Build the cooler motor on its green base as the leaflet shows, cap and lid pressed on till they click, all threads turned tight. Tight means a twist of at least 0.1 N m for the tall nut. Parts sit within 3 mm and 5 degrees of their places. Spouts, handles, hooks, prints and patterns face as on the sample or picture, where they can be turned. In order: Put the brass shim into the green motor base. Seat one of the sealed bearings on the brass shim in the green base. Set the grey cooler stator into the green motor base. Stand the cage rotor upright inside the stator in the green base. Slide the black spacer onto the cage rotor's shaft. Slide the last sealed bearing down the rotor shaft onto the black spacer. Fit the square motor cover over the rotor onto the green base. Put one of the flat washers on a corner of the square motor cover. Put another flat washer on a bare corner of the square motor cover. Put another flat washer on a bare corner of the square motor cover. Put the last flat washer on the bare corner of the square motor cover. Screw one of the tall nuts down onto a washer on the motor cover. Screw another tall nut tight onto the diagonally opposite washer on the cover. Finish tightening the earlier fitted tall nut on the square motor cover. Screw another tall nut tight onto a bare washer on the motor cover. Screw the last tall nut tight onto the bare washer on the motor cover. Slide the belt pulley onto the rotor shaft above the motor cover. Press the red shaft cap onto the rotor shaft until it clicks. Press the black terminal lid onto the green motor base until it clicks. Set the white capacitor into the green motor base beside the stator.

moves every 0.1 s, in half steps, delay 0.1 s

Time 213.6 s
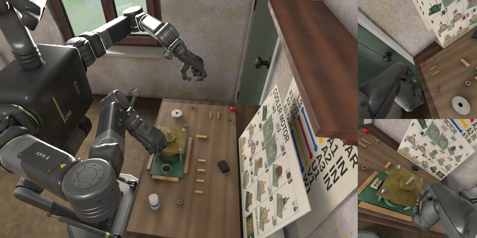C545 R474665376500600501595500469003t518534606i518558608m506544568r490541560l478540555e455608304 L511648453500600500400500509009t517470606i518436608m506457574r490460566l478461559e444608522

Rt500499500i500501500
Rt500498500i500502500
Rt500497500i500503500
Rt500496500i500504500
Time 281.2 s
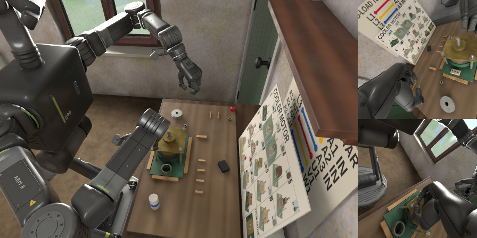C545 R474659376511599504467500594003t518534606i518558608m506545563r490542556l478542551e441615286 L505648434500600500427500568009t517470606i518436608m506457574r490460566l478461560e448602519

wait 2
R499508502
R499516502
R499520502
R498514499
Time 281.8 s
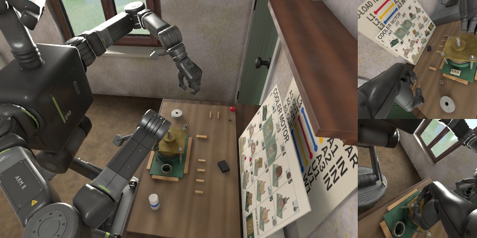C545 R474661377511599504467500594003t518534606i518558608m506545563r490542556l478542551e442616286 L505648434500600500427500568009t517470606i518436608m506457574r490460566l478461560e448602519

R498508499
hold
hold
hold
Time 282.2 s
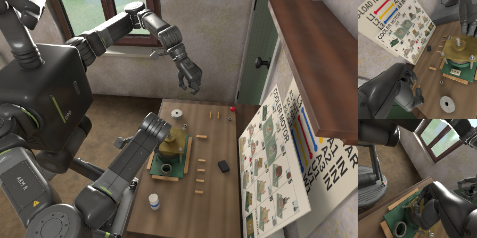C545 R474663377511599504467500594003t518534606i518558608m506545563r490542556l478542551e442618286 L505648434500600500427500568009t517470606i518436608m506457574r490460566l478461560e448602519

R498502499
R498504499
hold
hold
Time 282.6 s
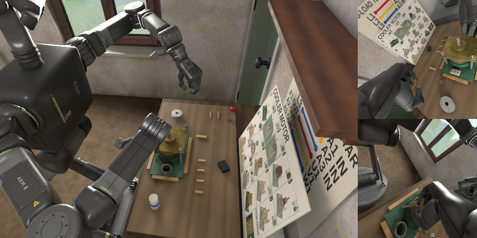C545 R474663377511599504467500594003t518534606i518558608m506545563r490542556l478542551e442618286 L505648434500600500427500568009t517470606i518436608m506457574r490460566l478461560e448602519

R499500498500526500500
R499500498500554500500e478480477
R499500498498576499500
R497500497498584499500
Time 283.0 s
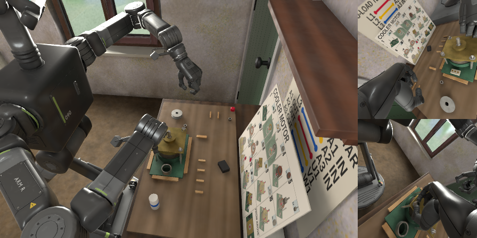C545 R474663377512599502483500599003t518534606i518558608m506545563r490542556l478542551e440616284 L505648434500600500427500568009t517470606i518436608m506457574r490460566l478461560e448602519

R497502497501588498500e485488487
R497502497501588498500 L498498499e498490499
R499502498501590498500e513510512 Le499492502
R498500499498596499500
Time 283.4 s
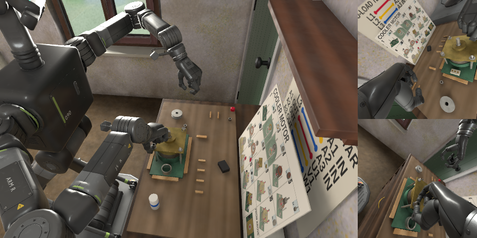C545 R474664376511599495540500592003t518534606i518558608m506545563r490542556l478542551e437613281 L505648434500600500427500568009t517470606i518436608m506457574r490460566l478461560e448602519

R498500499500604500500
R498500499500610500500
R498500499499612498500
R496500499498614499500e573494605
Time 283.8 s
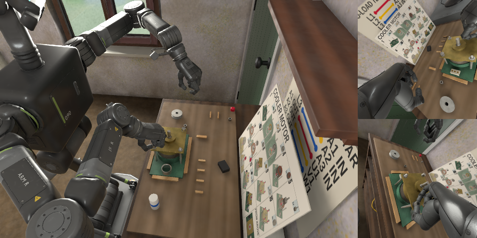C545 R474664375505599490589500546003t518534606i518558608m506545563r490542556l478542551e445615289 L505648434500600500427500568009t517470606i518436608m506457574r490460566l478461560e448601518

R498498501498614499500e567454611
R498498501498612501500e554416614
R498498501496612499500e540400612
R498498499496612499500e523400605 Le500504500
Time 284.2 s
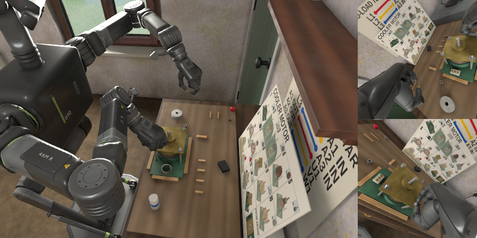C545 R473664375497599490598501479003t517534606i518559608m506545563r490542556l478542551e457608309 L505648434500600500427500568009t517470606i518436608m506457574r490460566l478461560e448601518

R498496499498612501500e507400596
R498496501499614502500e496406591
R498496501500614500500e491426579
R499496502500602500500e493456552
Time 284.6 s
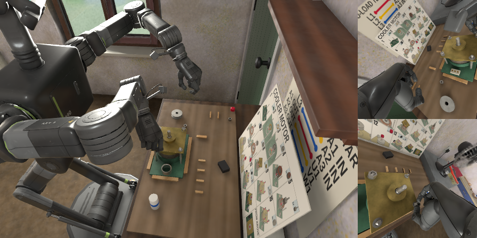C545 R473664376489599494549500413003t517534605i518559608m506545563r490542556l478542551e460589328 L505648434500600500427500568009t517470606i518436608m506457574r490460566l478461560e448601518

R499496502500584500500e494472536
R500496500500554500500e495480524
hold
hold
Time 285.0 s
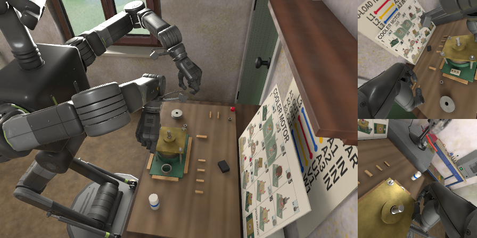C545 R472664376488599500493500400003t517534605i518559608m506545563r490542556l478542551e458581336 L505648434500600500427500568009t517470606i518436608m506457574r490460566l478461560e448601518

Rt502506498i502492495r500501500
hold
Rt501504499i501495497
Rt500501500i500499500r500499500
Rt499499500i499501500
Rt500498499i500502500
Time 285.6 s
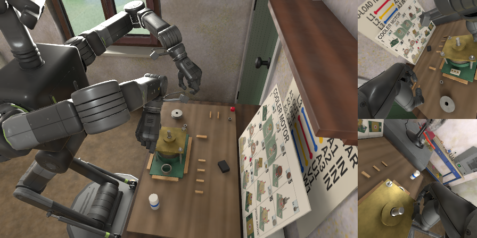C545 R472664376489599501490499400003t517534606i518559608m506545563r490543556l478542551e458581337 L505648434500600500427500568009t517470606i518436608m506457574r490460566l478461560e448601518

Rt500498499i500502499
Rt500497500i500503500
Ri499503500m500500501
R496498499i499503500m500499505r500499502l500499501
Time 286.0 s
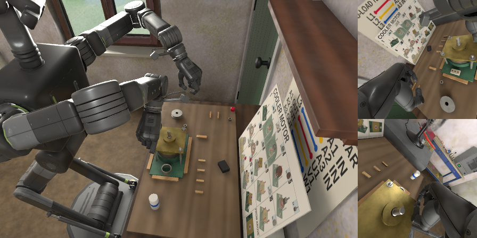C545 R473664376488599501490500400008t517531606i518562608m506545563r490542556l478542551e458581336 L505648434500600500427500568009t517470606i518436608m506457574r490460566l478461560e448601518

Rm500498507r500499506l501498505
Rt501500500m500498508r500499505l500499504
R498498499500490500500m500500506l501499506
R499498498502464501500m500501504r500500502
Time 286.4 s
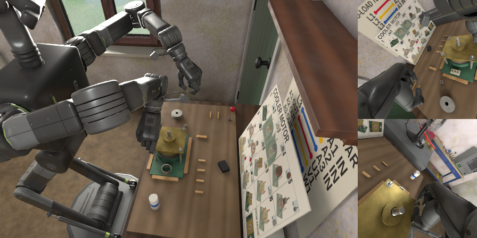C545 R473664376488599501491500400009t517530606i517564608m506543571r490541561l478540555e458581336 L505648434500600500427500568009t517470606i518436608m506457574r490460566l478461560e448601518

R499498498502434501500m500501503r500500502l501499504
R499498496500406500500r500500502l500500502e487474488
R499498498500390500500r500500502
R499496498500382500500r500500502l500500501
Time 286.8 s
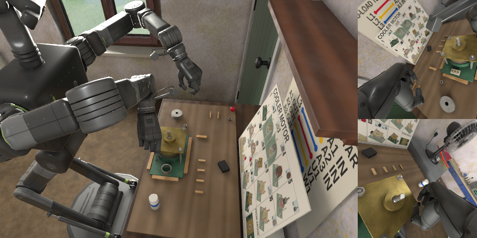C545 R473664376489599495539500408009t518530606i517565608m506544574r490541564l479539559e457578335 L505648434500600500427500568009t517470606i518436608m506457574r490460566l478461560e448601518

R499496498500382500500e478478446
R501498498500380500500r500500502e481500417
R501498498500382500500
R501498498502382501500
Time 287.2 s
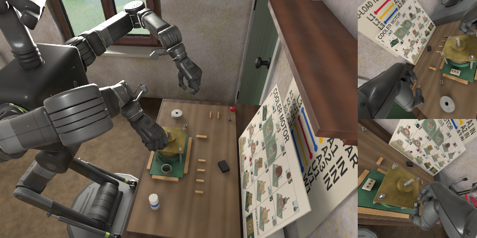C545 R473664376495599488594501466009t518530606i517565608m506544574r490541566l479539560e453575324 L505648434500600500427500568009t517470606i518436608m506457574r490460566l478461560e448601518

R501498498502384501500
R501498498502382501500e443512389
R500498500502386499500t499500501
R500498500502398499500e449490439
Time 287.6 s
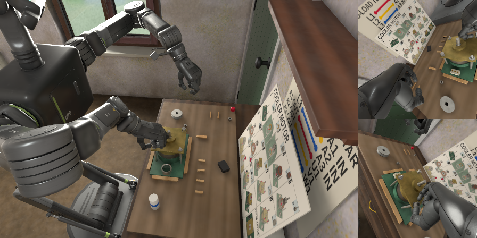C545 R474663376505599489589501545009t518530606i517565608m506544574r490541566l479539560e445578302 L505648434500600500427500568009t517470606i518436608m506457574r490460566l478461560e448601518

R500500500502410501500
R501496498500426500500
R500496500502446501500
R500496500502460501500
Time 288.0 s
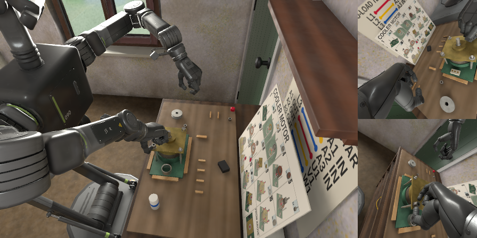C545 R474663376510599493550501587009t517530607i517565608m506544574r490541566l479539560e437573296 L505648434500600500427500568009t517470606i518436608m506457574r490460566l478461560e448601519

R502498501500466500500e499480518
R502496499501468498500
R498500499500468500500
R497498497500466500500t501500499e508586444
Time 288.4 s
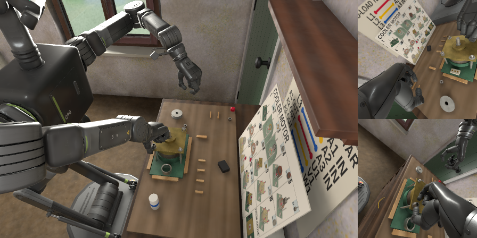C545 R474663377512599496528500596010t517530607i517565608m506544574r490541566l479539560e436569298 L505649434500600500427500568009t517470606i518436608m506457574r490460566l478461560e448601519

R496500499500456500500e512608445
R496498499500436500500e518634453
R496498501502418501500e526638476
R496498499502404501500
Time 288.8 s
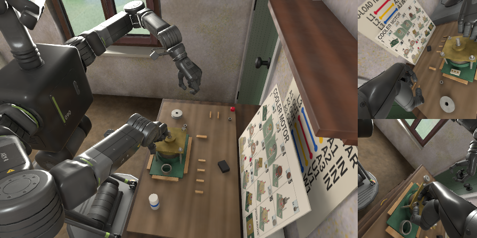C545 R474663377512599499501501600010t518530606i517565608m506544574r490541566l479539560e438590287 L505648434500600500427500568009t517470606i518436608m506457574r490460566l478461560e448601519

R496498499500392500500
R496496501500394500500
R495496503500410500500
R496498501500440500500
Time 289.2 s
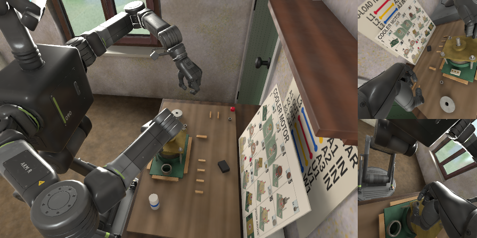C545 R474663377509599508437500578010t518530606i517565608m506544574r490541566l479539560e447606292 L505648434500600500427500568009t517470606i518436608m506457574r490460566l478461560e448601519

R498498499500472500500
hold
hold
hold
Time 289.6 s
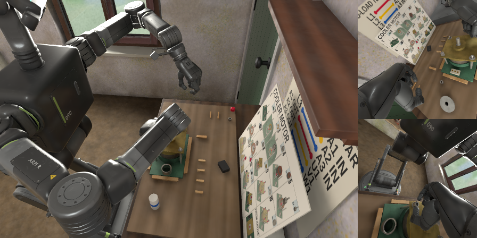C545 R474663377507599510419499558010t518530606i517565608m506544574r490541566l479539560e451609297 L505648434500600500427500568009t517470606i518436608m506457574r490460566l478461560e448601519

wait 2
R499500498
R497500495e498490499
Re498492499
hold
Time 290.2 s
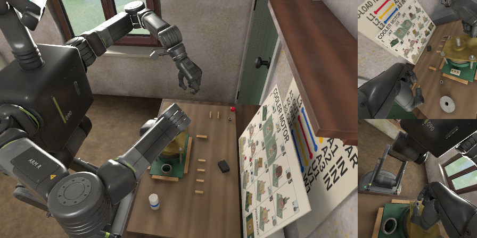C545 R474663377507599510419500558010t518530606i517565608m506544574r490541566l479539560e451608297 L505648434500600500427500568009t517470606i518436608m506457574r490460566l478461560e448601519

hold
hold
Rt500504501i501496500
Ri501495500
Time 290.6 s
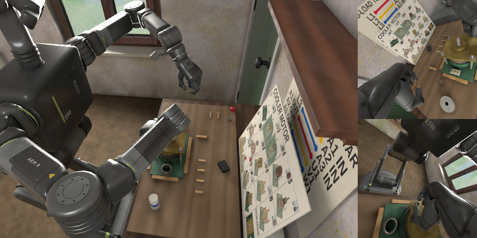C545 R474663377507599510419500558010t518530606i517565608m506544574r490541566l479539560e451607297 L505648434500600500427500568009t517470606i518436608m506457574r490460566l478461560e448601519

Rt500504500i501495500
Ri500495500
Rt499497500i500495500
R498498499t500498499i500499499
Rt500502498i501497497m500500499r500500498l500500499
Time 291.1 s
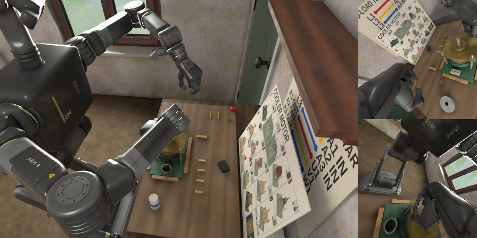C545 R474663377507599510419500558005t517532607i518558609m507544574r490541566l479539560e451607297 L505648434500600500427500568009t517470606i518436608m506457574r490460566l478461560e448601519

Rt501506497i501494496m500500497r500500497l501500497
Rt501507497
Rt501507497i502492496m500500497r500500497
R499498498500508500500m500500497r500500497l501500497
R499498498500534500500m500500497
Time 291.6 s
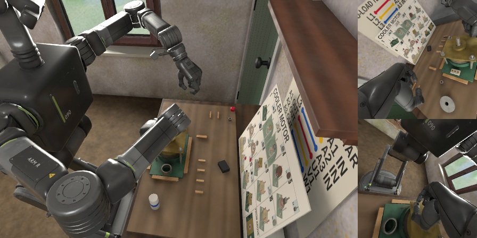C545 R474663377507599510419500558003t518534605i518558608m507544571r490541563l479539557e451607297 L505648434500600500427500568009t517470606i518436608m506457574r490460566l478461560e448601519

R499498498498564499500i501491496m500500497r500500497
R499500496499592498500m500500497r500500497l500500498e452478442
R499500496501606498500
R499500498502600499500m500500497r499501497l500500498e454442459
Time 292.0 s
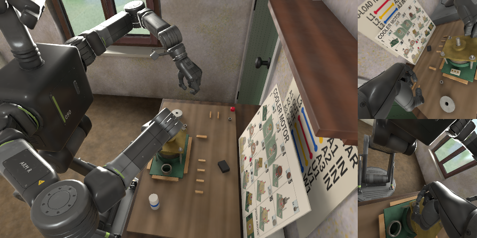C545 R474663377510599505446501584002t518534606i519558608m507544567r491540560l480539554e445606290 L505648434500600500427500568009t517470606i518436608m506457574r490460566l478461560e448601519

R499500498500590500500
R499500498500580500500m500500497l500501499e475420499
R499500498500572500500
R499500498500566500500e490460505
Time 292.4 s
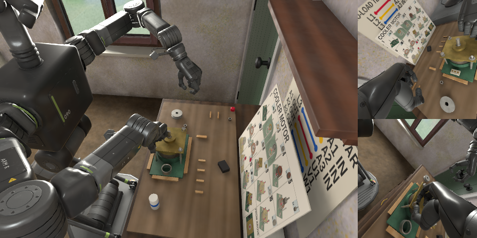C545 R474663376512599499507501600002t518534606i519558608m507544564r490541557l479540552e438593285 L505648434500600500427500568009t517470606i518436608m506457574r490460566l478461560e448601519

R499500498500562500500m500501499r500501499l500501499e501508498
R497502497500568500500e510548493
R499502498500582500500e524550505
R499500498500592500500
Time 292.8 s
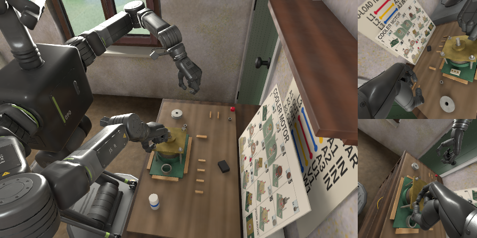C545 R474663376510599494544500590003t518534606i519558608m507545563r490542557l478541551e437592285 L505648434500600500427500568009t517470606i518436608m506457574r490460566l478461560e448601519

R499500498498604499500
R499500498499614498500
R499500498499618498500e573500601
R499500498498620499500
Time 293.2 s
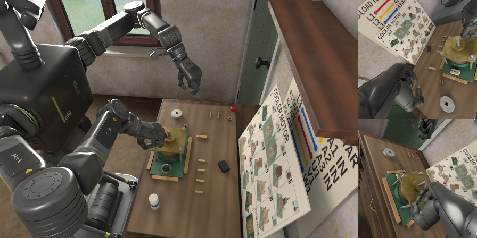C545 R474663375504599489593500536003t518534606i519558608m507545563r490542556l478541551e447596294 L505648434500600500427500568009t517470606i518436608m506457574r490460566l478461560e448601519

R499500498498620499500e556490614
R499500498498620499500e540462618
R499498498498618499500e525452607
R499498498498620501500e514452596
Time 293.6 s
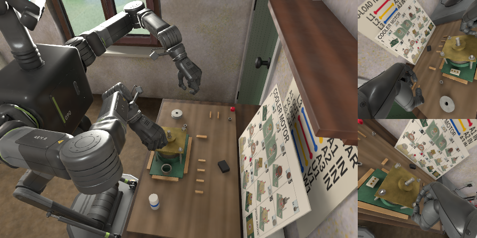C545 R473663375495599490590500457003t518534606i519558608m507545563r490542556l478541551e457593315 L505648434500600500427500568009t517470606i518436608m506457574r490460566l478461560e448601518

R499498498499622502500e505456583
R499498498499618502500e499462566
R501498498500604500500e499476548
R501498498499588502500e497482530
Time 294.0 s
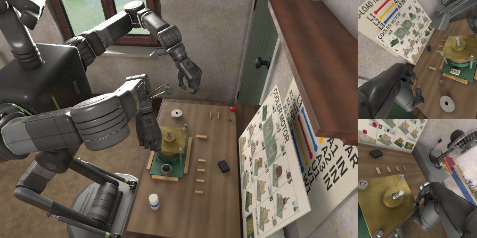C545 R473663376489599497531500405003t518534606i519558608m507545563r490542556l478541551e459584331 L505648434500600500427500568009t517470606i518436608m506457574r490460566l478461560e448601518

R501498498499552502500
R501498498499524502500
hold
hold
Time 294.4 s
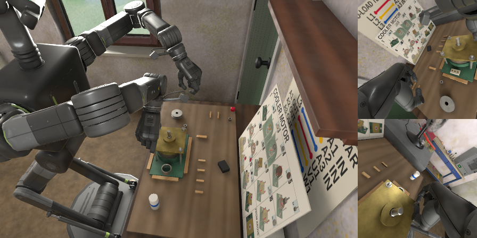C545 R473663376489599501491500400003t517534606i519558609m507545563r490542556l478541551e459582335 L505648434500600500427500568009t517470606i518436608m506457574r490460566l478461560e448601518

Rt502505498i501493496r500501499l500501500
Rt500502499i500497498r500501500
Rt500499500i500501500r500499500l500499500
Rr500499500l500499500
Rt500498500i500502500
Rt501497500i500503500
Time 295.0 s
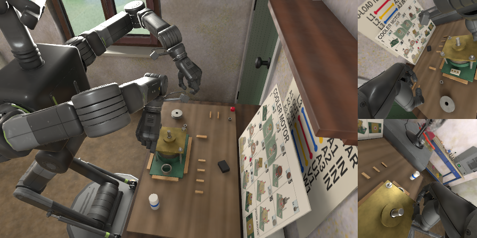C545 R473663376489599501490499401004t516533606i519558609m507545563r490542556l478541551e459582335 L505648434500600500427500568009t517470606i518436608m506457574r490460566l478461560e448601518

Rt501495500i500504500
hold
Rt500498500i499504500m500499503r500499502l501500501
Rt500502500m500499507r500499504l501499505
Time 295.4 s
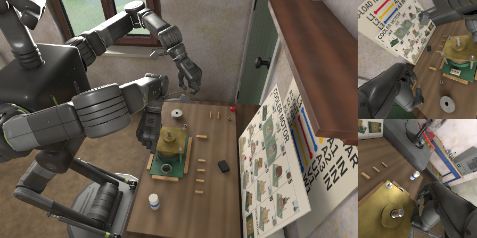C545 R473663376488599501490499401011t517528606i519562609m507545563r490542556l478541551e459582335 L505648434500600500427500568009t517470606i518436608m506457574r490460566l478461560e448601518

Rt500502500i499501499m500498507r500499507l500499504
Rm500499507l500499503
R496498499502496501500m500500505r500500504l500500502
R497498497502474501500r500500502
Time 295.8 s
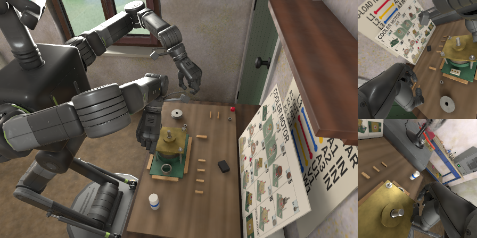C545 R473663376488599501490500401009t517529606i518564608m507543570r490540562l478540555e459582335 L505648434500600500427500568009t517470606i518436608m506457574r490460566l478461560e448601518

R499498498500446500500m500501502r500500502l501500502e492480500
R499498498501414498500r500500502
R499498498500394500500l500500502
R501498498500384500500l500500502
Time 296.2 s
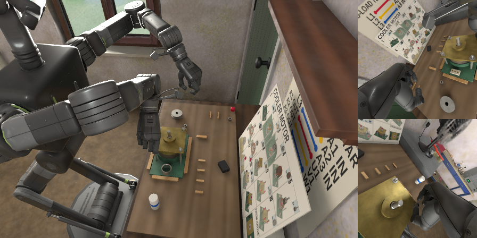C545 R473663375488599497523500403010t517530606i518564608m507544574r490540565l479540557e457579335 L505648434500600500427500568009t517470606i518436608m506457574r490460566l478461560e448601518

R501498496500384500500e479474452
R501498498500382500500
R501498498500382500500
R500498500500382500500e465494406
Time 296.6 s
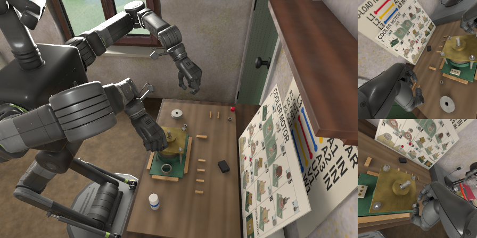C545 R474663375493599490586501449010t517530606i518564608m507544574r490540566l478539559e453575325 L505648434500600500427500568009t517470606i518436608m506457574r490460566l478461560e448601518

R500498500502382501500
R500498500502382501500e448506395
R499500498502384501500
R499498498502390499500e444496427
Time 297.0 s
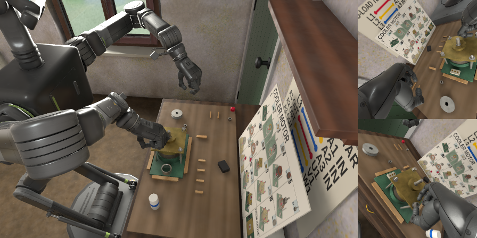C545 R474663376501599488598501518010t517530606i518564608m507544574r490540566l478540559e445575306 L505648434500600500427500568009t517470606i518436608m506457574r490460566l478461560e448601518

R498500499502400501500
R500498500502416501500
R504496501502442501500e482448526
R502496501502464501500e490446543
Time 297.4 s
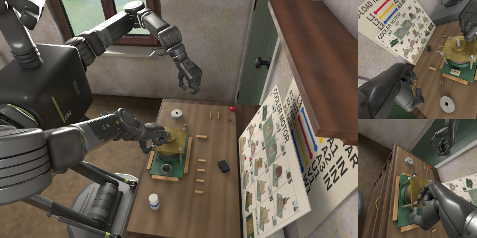C545 R474664376509599492561501579010t517530606i518564608m507544574r490540566l478540559e437571297 L505648434500600500427500568009t517470606i518436608m506457574r490460566l478461560e448601519

R500498500501476498500
R501498498501480498500e498482520
R501498498500478500500e503518484
R499498498500476500500
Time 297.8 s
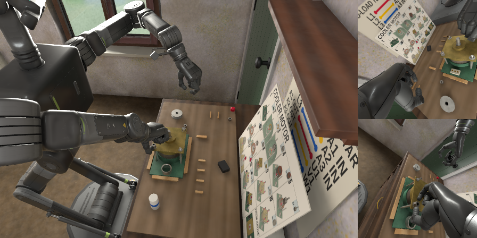C545 R474663376511599495539500592010t517530606i518564608m507544574r490540566l478540559e435563303 L505648434500600500427500568009t517470606i518436608m506457574r490460566l478461560e448601519

R496500499502476501500
R496498499502476501500
R496498499500476500500e507570456
R498498499498468499500
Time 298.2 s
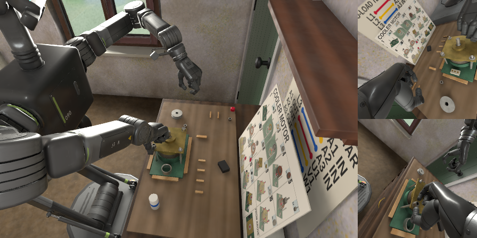C545 R474663376512599498522500597010t517530606i518564608m507544574r490540566l478540559e436575294 L505648434500600500427500568009t517470606i518436608m506457574r490460566l478461560e448601519

R498500501500446500500e516612459
R496500499499426502500e526632470
R497500497501408502500
R497498497502394501500
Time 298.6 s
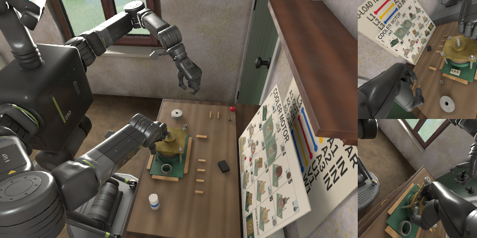C545 R474663377512599500496500600010t517530606i518564608m507544574r490540566l478540559e439595286 L505648434500600500427500568009t517470606i518436608m506457574r490460566l478461560e448601519

R496498501502392501500
R496496501501404498500e550522558
R496496501501434498500
R496498499500466500500
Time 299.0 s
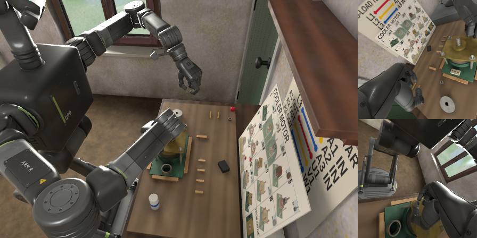C545 R474663377508599509428500570010t517530606i518564608m507544574r490540566l478540559e448606294 L505649434500600500427500568009t517470606i518436608m506457574r490460566l478461560e448601519

hold
hold
hold
R498498499t500503500i500497500
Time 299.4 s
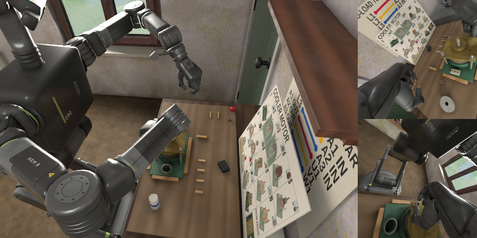C545 R473663377507599510419499558010t517530606i518564608m507544574r490540566l478540559e451607297 L505648434500600500427500568009t517470606i518436608m506457574r490460566l478461560e448601519

Rt500505500i500495500
hold
Rt500503500i500495500
Rt500497500i500495500
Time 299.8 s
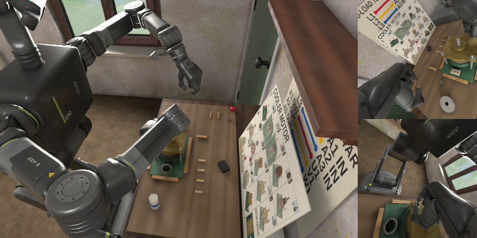C545 R474663377507599510419500558004t517533607i518560608m507544574r490540566l478540559e451607297 L505648434500600500427500568009t517470606i518436608m506457574r490460566l478461560e448601519

Rt500498500i500499500
Rt501501498i501498498
Rt501506497i501495496m500500497r500500497l501500498
Rt501507496i501493496
Rt500506498m500500497r500500497l501500497
